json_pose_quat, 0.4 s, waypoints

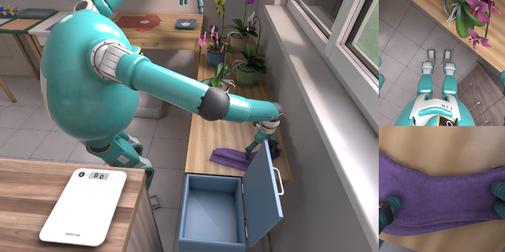R 486 -511 744, -1 2 -100, 99 -13 -1, 101, tips 0 -54 146, 12 61 145, -12 68 144. L 440 -10 1220, 0 0 -100, 0 -100 0, 126, tips 0 75 145, 12 -74 147, -12 -74 147. Base. Camera -74 -920 1505, 35 64 -69, 87 -49 -1
{"right": {"position": [0.486, -0.511, 0.744], "rotation": [0.010, -0.750, -0.661, -0.003], "gripper": 0.101, "thumb": [0.000, -0.054, 0.146], "index": [0.012, 0.061, 0.145], "middle": [-0.012, 0.068, 0.144]}, "left": {"position": [0.440, -0.010, 1.220], "rotation": [0.000, -1.000, 0.000, 0.000], "gripper": 0.126, "thumb": [0.000, 0.075, 0.145], "index": [0.012, -0.074, 0.147], "middle": [-0.012, -0.074, 0.147]}, "base": [0.000, 0.000, 0.000]}

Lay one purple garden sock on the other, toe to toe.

{"right": {"position": [0.493, -0.511, 0.780], "rotation": [0.010, -0.720, -0.694, -0.003], "gripper": 0.072, "thumb": [0.000, -0.057, 0.146], "index": [0.012, 0.053, 0.147], "middle": [-0.012, 0.056, 0.147]}, "left": {"position": [0.440, -0.009, 1.220]}}
